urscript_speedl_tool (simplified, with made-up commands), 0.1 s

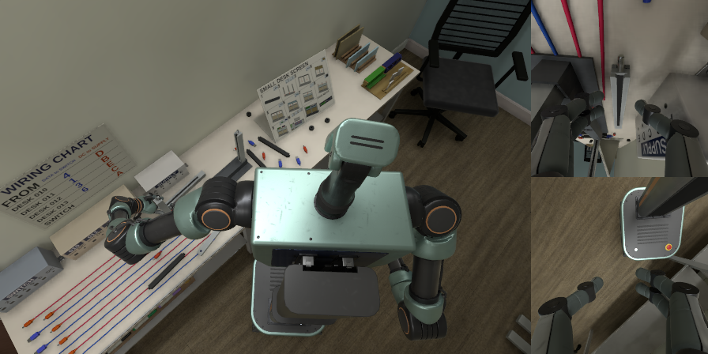R 391 1237 286, -4 100 -5, -100 -4 6, 45, tips 0 -31 145, 12 30 146, -12 30 146. L -439 1221 468, 39 83 40, -73 2 68, 43, tips 0 30 146, 12 -29 147, -12 -29 147. Base. Camera 1271, 0 90 44, 100 0 0

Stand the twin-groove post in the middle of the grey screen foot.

right: speedl(in_tool([0.000, 0.000, 0.000, 0.00, 0.00, 0.00]), a=5)
right: rq_move(164)
right: set_thumb([0.000, 0.000, 0.000])
right: set_index([0.000, 0.000, 0.000])
right: set_middle([0.000, 0.000, 0.000])
left: speedl(in_tool([0.016, -0.001, 0.028, 0.00, 0.00, 0.00]), a=5)
left: rq_move(175)
left: set_thumb([0.000, -0.032, 0.000])
left: set_index([0.000, 0.018, -0.002])
left: set_middle([0.000, 0.019, 0.000])
set_base([0.000, 0.000, 0.00])
